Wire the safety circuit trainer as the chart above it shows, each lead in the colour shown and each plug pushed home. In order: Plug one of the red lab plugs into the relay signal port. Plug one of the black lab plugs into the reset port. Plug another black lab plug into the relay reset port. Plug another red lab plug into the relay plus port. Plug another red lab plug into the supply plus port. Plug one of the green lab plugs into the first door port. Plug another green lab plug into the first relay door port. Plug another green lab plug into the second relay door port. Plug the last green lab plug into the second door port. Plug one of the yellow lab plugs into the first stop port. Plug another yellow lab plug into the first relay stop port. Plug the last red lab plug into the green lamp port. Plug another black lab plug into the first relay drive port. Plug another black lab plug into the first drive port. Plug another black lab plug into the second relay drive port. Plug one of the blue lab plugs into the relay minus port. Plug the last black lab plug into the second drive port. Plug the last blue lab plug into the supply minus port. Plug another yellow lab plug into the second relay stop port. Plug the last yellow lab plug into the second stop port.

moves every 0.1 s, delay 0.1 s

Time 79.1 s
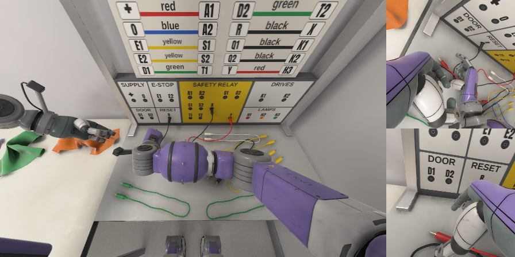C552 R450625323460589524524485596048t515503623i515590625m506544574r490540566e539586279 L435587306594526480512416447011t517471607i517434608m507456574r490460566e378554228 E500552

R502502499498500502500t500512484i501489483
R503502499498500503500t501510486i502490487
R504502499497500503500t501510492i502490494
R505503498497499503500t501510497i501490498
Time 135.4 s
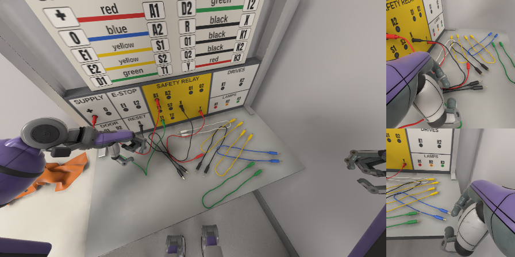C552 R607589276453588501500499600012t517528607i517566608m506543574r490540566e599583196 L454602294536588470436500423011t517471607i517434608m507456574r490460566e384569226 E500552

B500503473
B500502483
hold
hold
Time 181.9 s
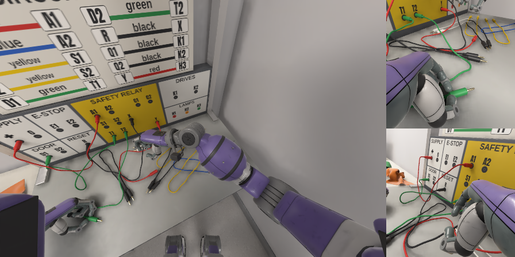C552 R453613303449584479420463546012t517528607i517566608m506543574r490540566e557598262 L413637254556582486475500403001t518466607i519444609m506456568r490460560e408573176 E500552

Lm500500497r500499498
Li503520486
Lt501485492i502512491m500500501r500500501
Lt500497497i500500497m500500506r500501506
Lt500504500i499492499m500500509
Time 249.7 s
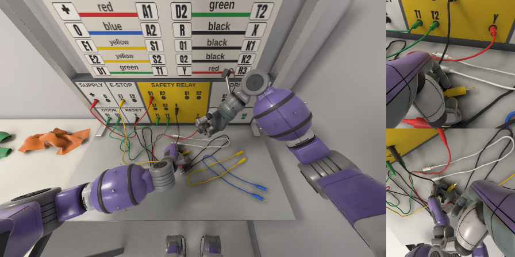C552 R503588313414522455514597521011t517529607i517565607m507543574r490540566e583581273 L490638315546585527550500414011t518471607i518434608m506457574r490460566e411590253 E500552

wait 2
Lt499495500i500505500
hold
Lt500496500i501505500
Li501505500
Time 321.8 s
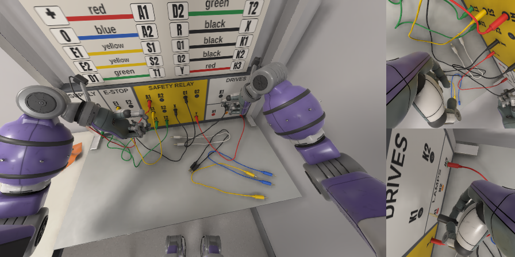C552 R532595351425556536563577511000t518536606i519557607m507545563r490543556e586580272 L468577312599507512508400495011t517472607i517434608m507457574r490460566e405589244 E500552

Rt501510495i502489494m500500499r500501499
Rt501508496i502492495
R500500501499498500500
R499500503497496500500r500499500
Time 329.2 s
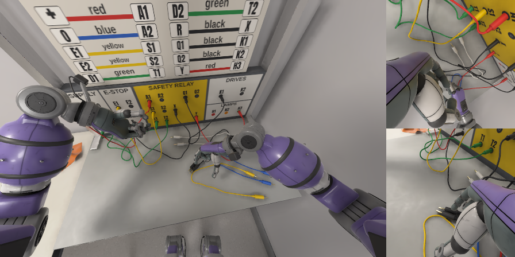C552 R512625294481589458426516566051t515502624i515591625m506544574r490540566e595587251 L468577312599507512507400495011t517472607i517434608m507457574r490460566e405589244 E500552

R500513499
R500513499
R501511499
R505507496
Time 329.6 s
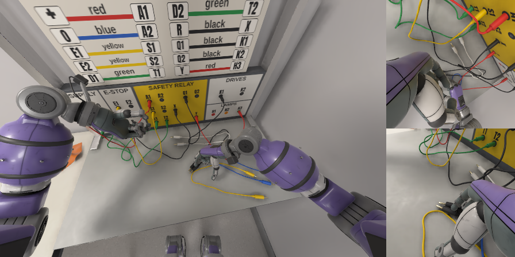C552 R512630294481589458426516566051t515502624i515591625m506544574r490540566e595588250 L468577312599507512507400495011t517472607i517434608m507457574r490460566e405589244 E500552

R509505492
R512505489i499496501
R512504488i498493502
R510502490i497490502
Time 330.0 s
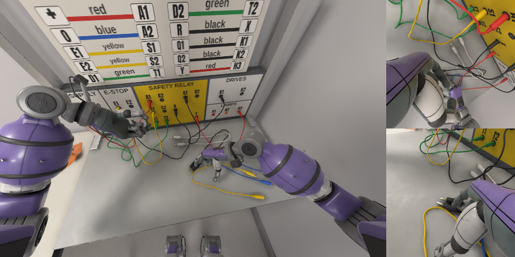C552 R515631292480589460426513566055t515502624i517599624m506544574r490540566e599587246 L468577312599507512507400495011t517472607i517434608m507457574r490460566e405589244 E500552

R507498493i497488502
R505494496i498488501
R502489498
R500488500i500498500
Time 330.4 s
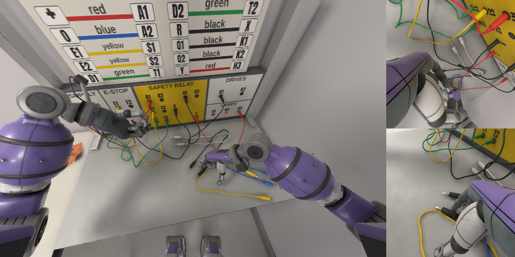C552 R517629289481589458427515566049t515502624i514587626m506544574r490540566e601585245 L468577312599507512507400495011t517472607i517434608m507457574r490460566e405589244 E500552

R500491501i501504500
R500495501i501505500
hold
hold
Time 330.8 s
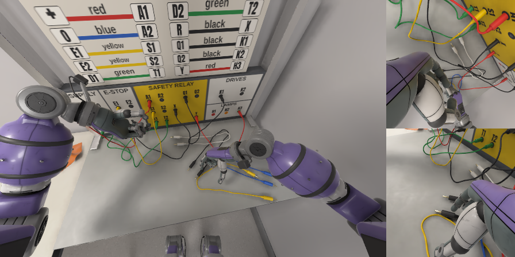C552 R517626289481589458427516566050t515502624i515590626m506544574r490540566e601584246 L468577312599507512507400495011t517472607i517434608m507457574r490460566e405589244 E500552

hold
hold
hold
hold
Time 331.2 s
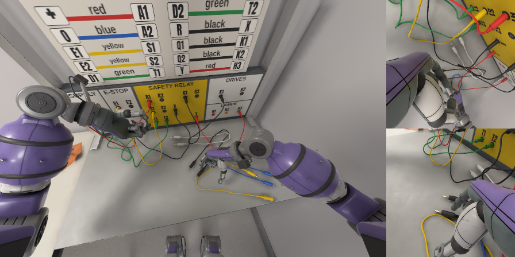C552 R517626289481589458427516566051t515502624i515591626m506544574r490540566e601584246 L468577312599507512507400495011t517472607i517434608m507457574r490460566e405589244 E500552

hold
R499500502t500501500i500502499
R497500505501499501500t500504498i500496495
R494501510501499503500t500508491i500490486
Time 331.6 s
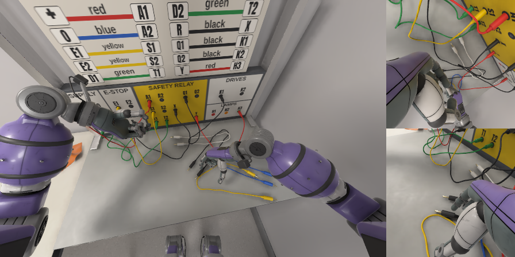C552 R517626290481589458426516566050t515503624i515591625m506544574r490540566e600585247 L468577312599507512507400495011t517472607i517434608m507457574r490460566e405589244 E500552

R491502513501499504500t501512483i501488483
R491502515501499504500t501509485i501490488
R490503515500499504500t501510491i502490495
R490503515500499504500t501510497i501490499
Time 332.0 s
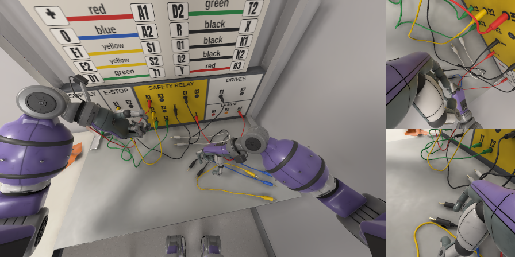C552 R513626295478588459425511565030t516515609i516577608m506544574r490540566e597586249 L468577312599507512508400495011t517472607i517434608m507457574r490460566e405589244 E500552

R490502515501498505500t501511499i501495500
R490503515501498505500i501495500
R490503515501499505500t500499499i501496498m500500499r500500499
R490502515501499504500t499494500i500498500m499500500r501500500
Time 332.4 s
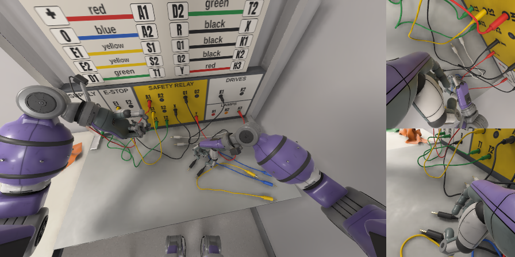C552 R508628302472587458422505563013t517528606i518567607m506544574r490540566e591589254 L468577312599507512508400495011t517472607i517434608m507457574r490460566e405589244 E500552

R491502514500499504500t500499500m500500501r500500501
R493502510500499503500t500503500m500500501r500500501
R496502507501499502500t501504500
R498501503t501504499i501495498m500500499r500500499
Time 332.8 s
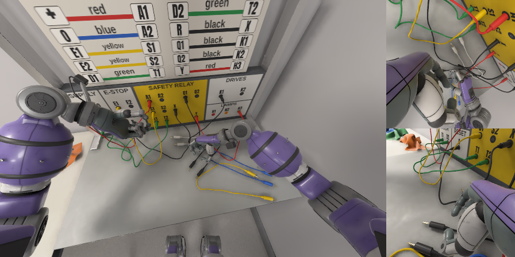C552 R505628307468585458421501561014t517526606i518566608m506544575r490540566e587590257 L468577312599507512508400495011t517472607i517434608m507457574r490460566e405589244 E500552

Rt501510496i502489495m500500497r500500497
Rt500501500i500499500m500500499r500500499
Ri499505503m500500501r500500501
R499501499
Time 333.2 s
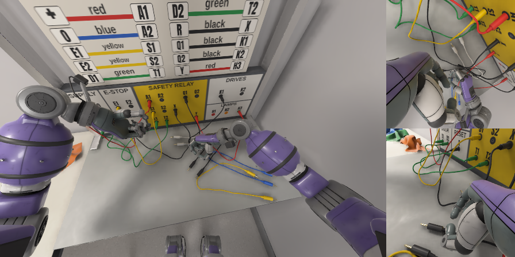C552 R504628308468585459421500561006t518531605i518561606m506543573r490540565e587590257 L468577312599507512507400495011t517472607i517434608m507457574r490460566e405589244 E500552

R496505495t500498501i499503501
R492510491
R491515490
R492517491
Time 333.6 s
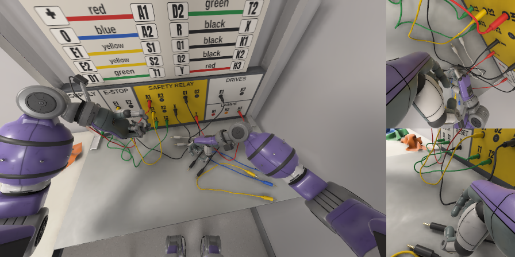C552 R503631306468585459421500561011t517529606i517566608m506544574r490540566e586591256 L468577312599507512507400495011t517472607i517434608m507457574r490460566e405589244 E500552

R495516494
R498513497
R500508499
hold
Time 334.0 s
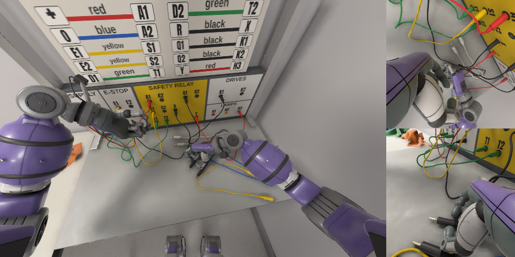C552 R500638303468585459421500561011t517529606i517566608m506544574r490540566e584594254 L468577312599507512507400495011t517472607i517434608m507457574r490460566e405589244 E500552

hold
hold
Rt500503500i500497500
Rt500505500i501495500
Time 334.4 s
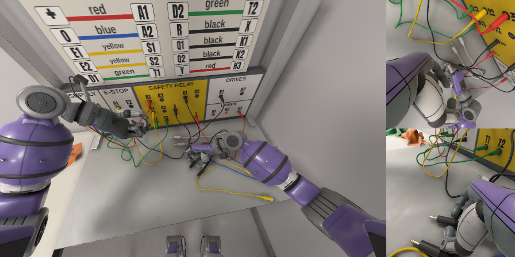C552 R500638303468585459421500561011t517529606i517566608m506544574r490540566e584594254 L468577312599507512507400495011t517472607i517434608m507457574r490460566e405589244 E500552

hold
Ri501495500
Ri500495500
Rt500501500i500495500
